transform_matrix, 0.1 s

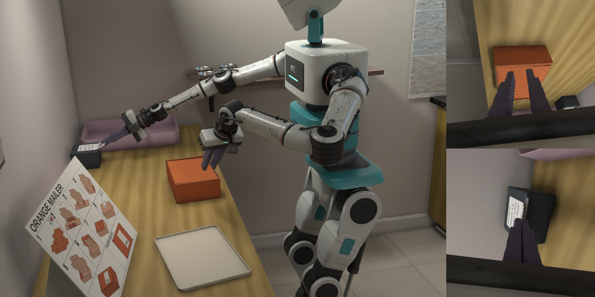R 834 -406 890, 91 -2 -42, -42 1 -91, 0. L 471 127 951, 23 -54 -81, 95 29 8, 22. Base. Camera 657 1623 1554, -15 -93 -34, -98 17 -5
right matrix: -0.020 -0.419 0.908 0.834 -1.000 0.007 -0.019 -0.406 0.002 -0.908 -0.419 0.890; gripper: 0.000
left matrix: -0.194 0.953 0.231 0.471 0.788 0.292 -0.542 0.127 -0.584 0.077 -0.808 0.951; gripper: 0.022
base: 0.000 0.000 0.000

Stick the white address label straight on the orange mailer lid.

right matrix: -0.020 -0.423 0.906 0.833 -1.000 0.009 -0.018 -0.406 -0.001 -0.906 -0.423 0.887
left matrix: -0.194 0.953 0.231 0.471 0.789 0.292 -0.541 0.127 -0.583 0.077 -0.809 0.951
